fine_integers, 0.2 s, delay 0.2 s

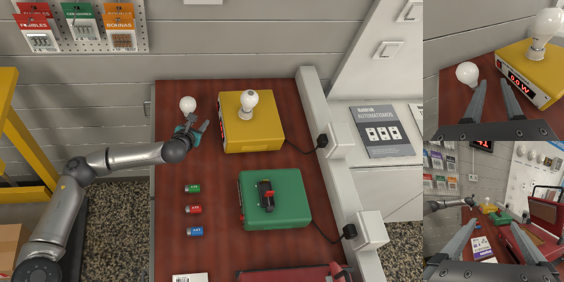R 348 -56 1190, 41 91 -8, 91 -41 2, 80. L 439 674 1006, 40 78 -48, 89 -45 0, 32. Camera 354 8 1947, 10 53 -84, 99 -8 7
34762,-5570,119018,-15744,-10441,-14748,8000,43911,67444,100571,-19760,-12149,-11810,3189

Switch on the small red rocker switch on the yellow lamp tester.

34762,-5582,119012,-15755,-10438,-14752,8000,40959,63145,104070,-21139,-12979,-10277,8000
